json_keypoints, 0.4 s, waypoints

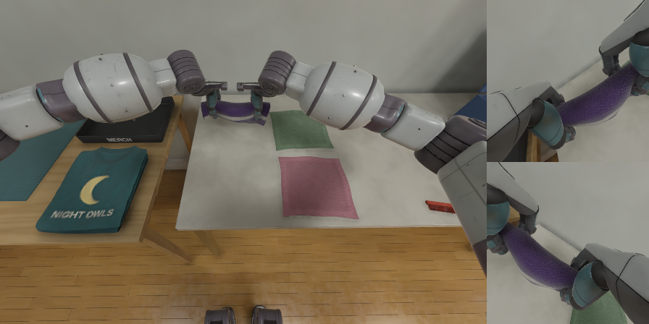R 778 -53 149, -1 4 -100, 100 7 0, 15, tips 23 42 152, 30 77 154, 6 79 153. L 781 117 151, 0 -4 -100, -100 6 0, 19, tips 23 -42 152, 30 -80 154, 6 -82 153. Base. Head 0 54. Camera 193 0 624, 58 0 -81, 0 -100 0
{"right": {"points": [778.6, -57.3, 268.7, 760.3, -54.2, 148.8, 795.6, -51.8, 148.7], "thumb": [23.4, 42.3, 152.0], "index": [29.5, 76.5, 154.3], "middle": [6.2, 79.5, 153.4]}, "left": {"points": [780.6, 120.9, 271.0, 761.5, 117.8, 151.0, 800.2, 115.3, 151.2], "thumb": [22.7, -41.5, 151.8], "index": [30.3, -79.9, 153.7], "middle": [6.4, -81.5, 153.2]}, "base": [0.0, 0.0, 0.000], "head": [0.001, 0.950]}

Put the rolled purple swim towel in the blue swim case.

{"right": {"points": [752.7, -68.2, 310.0, 740.5, -64.8, 190.2, 762.1, -63.3, 190.0], "thumb": [22.5, 51.1, 149.8], "index": [30.0, 69.0, 152.2], "middle": [5.5, 77.6, 152.6]}, "left": {"points": [754.5, 110.6, 312.7, 741.8, 107.1, 192.8, 766.4, 105.5, 192.8], "thumb": [22.6, -49.2, 149.7], "index": [30.0, -72.7, 151.7], "middle": [6.4, -79.6, 152.7]}, "base": [0.1, -0.1, 0.000], "head": [0.001, 0.952]}
